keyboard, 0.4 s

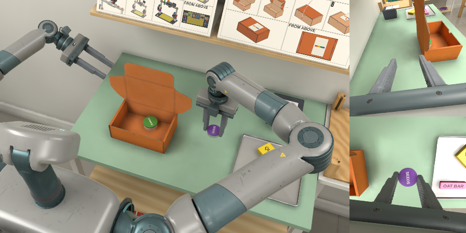R 147 1036 787, 1 100 0, 89 -1 -45, 47. L -256 1016 1060, 83 47 -30, -34 0 -94, 57. Base. Camera 1157, 1 78 63, 100 -1 0

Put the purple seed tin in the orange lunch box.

R> a110 w19 q3 x5 L> a1
